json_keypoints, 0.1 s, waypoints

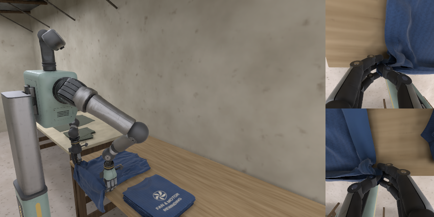R 243 -187 28, -1 10 -99, 1 -99 -10, 0, tips 0 -5 144, 23 3 146, 0 13 149, -23 5 146. L 244 248 28, 0 -11 -99, 1 -99 11, 0, tips 0 5 144, 23 -2 145, 0 -12 149, -23 -2 145. Base. Camera -305 -1176 804, 69 68 -24, 70 -71 1
{"right": {"points": [243.3, -199.2, 147.4, 242.6, -177.0, 29.1, 242.7, -197.2, 27.0], "thumb": [0.0, -5.4, 144.1], "index": [23.0, 3.1, 145.7], "middle": [0.0, 12.6, 148.6], "ring": [-23.0, 4.8, 145.7]}, "left": {"points": [243.2, 260.8, 147.0, 243.8, 237.6, 28.9, 243.5, 257.5, 26.7], "thumb": [0.0, 5.0, 144.1], "index": [23.0, -1.6, 145.4], "middle": [0.0, -12.3, 149.0], "ring": [-23.0, -2.4, 145.3]}, "base": [0.0, 0.0, 0.000]}

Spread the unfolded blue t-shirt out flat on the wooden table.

{"right": {"points": [242.7, -205.7, 147.3, 242.5, -182.8, 29.1, 242.6, -202.7, 27.0], "thumb": [0.0, -1.4, 142.5], "index": [23.0, 3.5, 145.6], "middle": [0.0, 3.9, 145.1], "ring": [-23.0, 5.4, 145.7]}, "left": {"points": [243.1, 266.4, 147.0, 243.9, 243.3, 28.9, 243.5, 263.2, 26.7], "thumb": [0.0, 0.6, 142.3], "index": [23.0, -2.2, 145.4], "middle": [0.0, -2.7, 145.4], "ring": [-23.0, -1.9, 144.7]}}
